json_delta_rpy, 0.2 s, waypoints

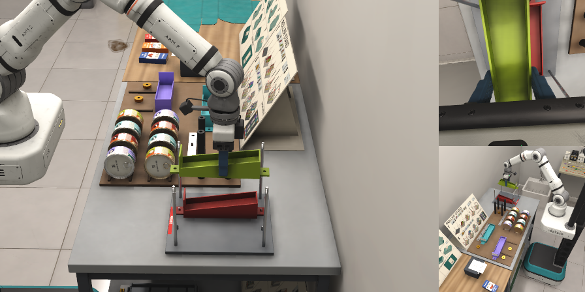R 630 -198 204, 0 0 -100, 4 100 0, 53. Base. Camera 616 -1439 1044, 0 84 -54, 100 0 1

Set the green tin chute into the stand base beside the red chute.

{"arm": {"position": {"x": 1.2, "y": -12.3, "z": -77.8}, "rotation": {"roll": 0.0, "pitch": 0.2, "yaw": 1.6}, "grip": 0.44}, "base": {"forward": -0.2, "left": -0.1, "turn_left": 0.0}}
